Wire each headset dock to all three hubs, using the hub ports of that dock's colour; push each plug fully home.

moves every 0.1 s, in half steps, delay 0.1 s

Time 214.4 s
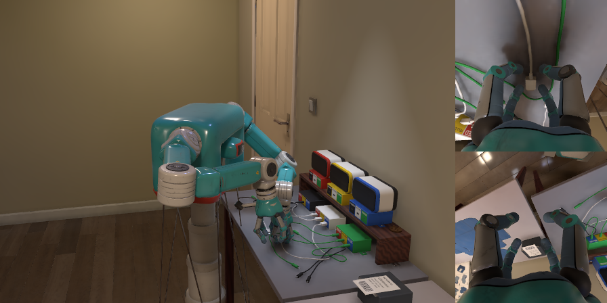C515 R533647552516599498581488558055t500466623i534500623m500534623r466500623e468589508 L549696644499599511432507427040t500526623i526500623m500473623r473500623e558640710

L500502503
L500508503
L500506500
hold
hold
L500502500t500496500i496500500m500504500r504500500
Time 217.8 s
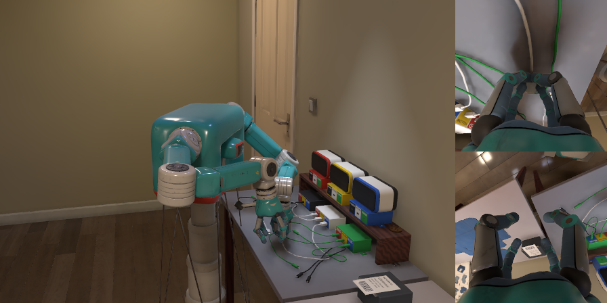C515 R533647552516599498581488558055t500466623i534500623m500534623r466500623e468589508 L549692644499599511432508427012t500507621i506500621m500482623r481500623e559639710

hold
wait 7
L504470498500506500500
L515444497499516502500
L542440490496532502500
L568448483496546502500
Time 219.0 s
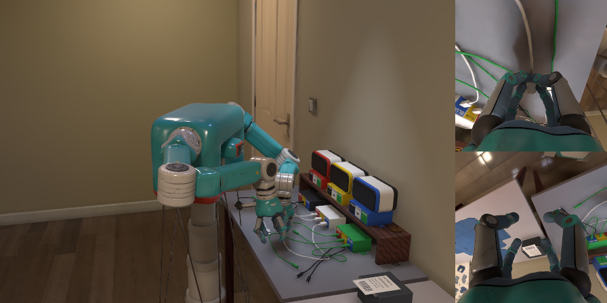C515 R533647552516599498581488558055t500466623i534500623m500534623r466500623e468589508 L554683643500599510424507436012t500507620i506500621m500482623r481500623e563634709

L580454480499554502500
L580460480499560502500
L578464481496562502500
L575466484497562500500
L575466484498562499500
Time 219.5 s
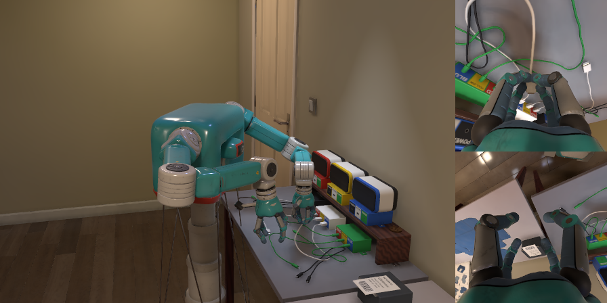C515 R533647552516599498581488558055t500466623i534500623m500534623r466500623e468589508 L574674638503600507402504480012t500507620i506500621m500482623r481500623e571620707

L579466482498562499500e518448484
L585468484500560500500
L590472491500554500500
L588482499498542499500
L582492510500528497500
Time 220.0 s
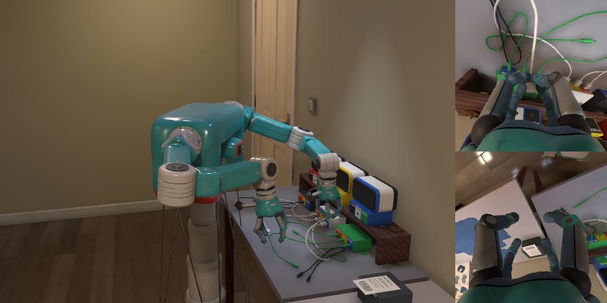C515 R533647552516599498581488558055t500466623i534500623m500534623r466500623e468589508 L597667634506600503405505532012t500507620i506500621m500482623r481500623e575608702

L567498513
L548500511
L525500507
L507498503
hold
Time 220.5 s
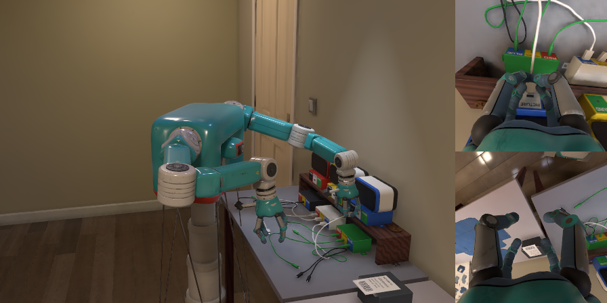C515 R533647552516599498581488558055t500466623i534500623m500534623r466500623e468589508 L611667637507600503409506540012t500507620i506500621m500482623r481500623e575606700

hold
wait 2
L505498504501502498500
L508500506503502497500
L509500505
L509502502
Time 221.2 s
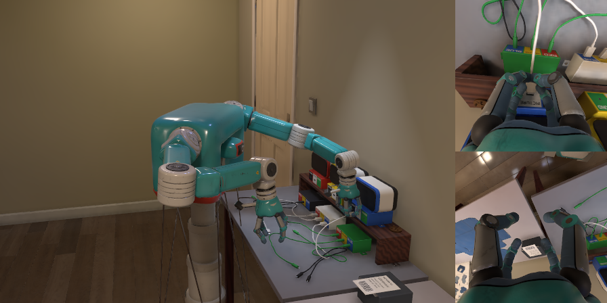C515 R533647552516599498581488558055t500466623i534500623m500534623r466500623e468589508 L612667638509600504409506541012t500507620i506500621m500482623r481500623e575606700

L507502501
L504500501500502500500
L506500499500506500500t500484489i475500480m500529481r530500481
L506500499500510497500t500482487i472500476m500533477r533500477
L505498504502516491500t500480484i470500472m500535474r536500473
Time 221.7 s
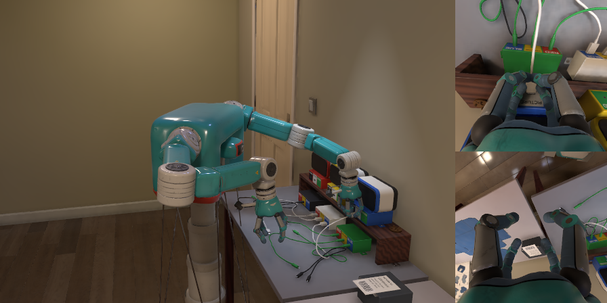C515 R533647552517599498581488558055t500466623i534500623m500534623r466500623e468589508 L614668638510599504411507544011t500507620i506500621m500482622r481500623e574606699

L505496507504520483500t500479483i469500470m500536472r537500471
L508492506505514478500
L513488506504504480500
L521486506503500487500
L528486507
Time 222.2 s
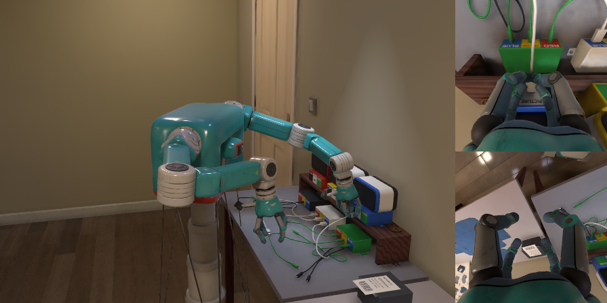C515 R533647552517599498581488558055t500466623i534500623m500534623r466500623e468589508 L614668639522597506417516553011t500507620i506500621m500482622r481500623e575607702

L529488508
L529488508
L526488509500500497500
L526488509499500502500
L521488506
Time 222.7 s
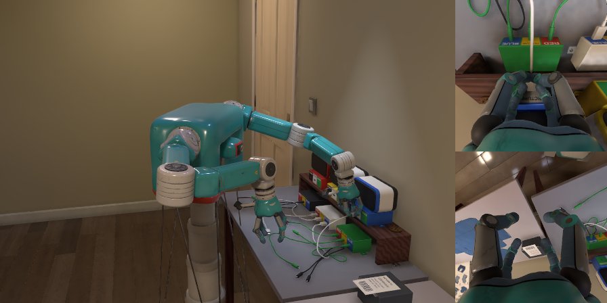C515 R532647552517599498581488558055t500466623i534500623m500534623r466500623e468589508 L615668639519598504416513553011t500506620i506500621m500482623r481500623e575606702

L513490506
L512490504501500496500
hold
hold
Lt500483487i472500476m500533476r534500475
L509490505t500498496i490500491m500517489r519500489
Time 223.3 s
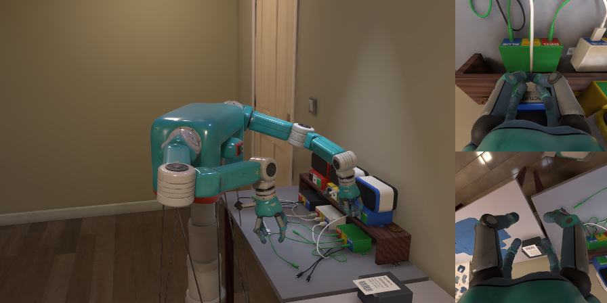C515 R533647552516599498581488558055t500466623i534500623m500534623r466500623e468589508 L615667639518598505416513552011t500506620i506500621m500482623r481500623e575606702

Lt500517502i515500501m500496499r497500499
L507490503t500524503i524500502m500487500r488500500
L506490502t500526504i527500503m500486500r486500500
L506492502t500513502i519500502m500486501r486500500
Lt500503501i507500501m500487502r486500501
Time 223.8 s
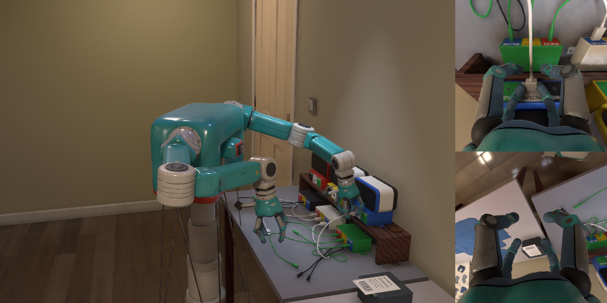C515 R533647552517599498581488558055t500466623i534500623m500534623r466500623e468589508 L614667638520598505416514553044t500532623i531500623m500475622r475500622e575606702

Li500500501m500487501r487500501
L508494506i498500500m500488501r487500501e503490503
L506490508m500488501r487500502
L505480507
L499472504r489500501
